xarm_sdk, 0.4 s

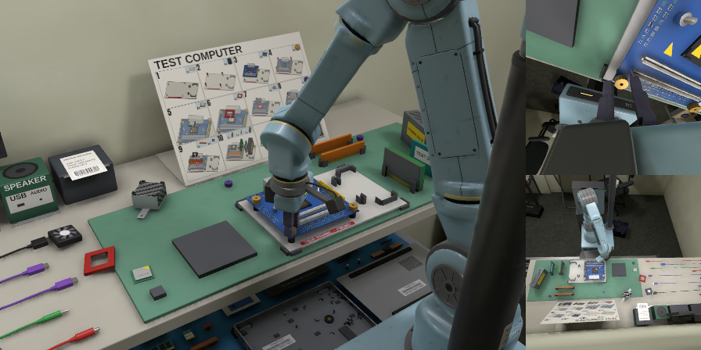R 378 104 54, 0 0 -100, 58 -82 0, 22. Base. Camera -257 564 625, 73 -46 -50, -55 -84 -2
arm.set_servo_cartesian([378.0, 104.2, 53.8, 180.0, 0.0, 35.2])
arm.set_gripper_position(258)
base.move(0.0, 0.0, 0.0)

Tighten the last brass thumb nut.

arm.set_servo_cartesian([373.5, 96.0, 53.6, 180.0, 0.1, 86.9])
